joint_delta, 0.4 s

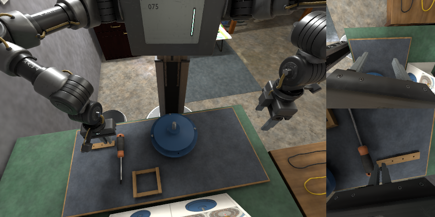R joints 102 34 -121 114 -64 -1 -25, 471 -253 70, 0 0 -100, 20 -98 0, 8. L joints 120 47 -117 128 -74 13 75, 425 314 196, 0 0 -100, 100 -5 0, 69. Torso joints 772. Base. Camera 736 9 672, -58 -6 -81, -5 100 -4

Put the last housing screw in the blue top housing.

R520386540465485551588492 L499500500500500499500500 B500500500
